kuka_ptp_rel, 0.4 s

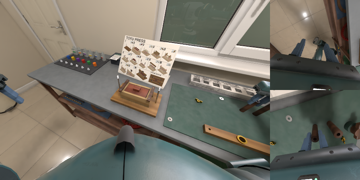R joints 81 91 -87 71 -87 84 8, 340 -661 87, 1 0 -100, -48 -88 -1, 22. L joints 139 91 -118 116 -81 108 52, 328 429 218, -1 -1 -100, 42 -91 0, 60. Torso joints 350. Base. Camera 109 -6 479, 69 -6 -72, -8 -100 0

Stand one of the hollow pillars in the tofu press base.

R: PTP_REL {A1 0.79, A2 0.19, A3 1.16, A4 0.24, A5 -0.67, A6 1.82, A7 0.13}
R: GRIP(0.0)
L: PTP_REL {A1 0.00, A2 0.06, A3 0.01, A4 -0.01, A5 -0.03, A6 0.01, A7 -0.05}
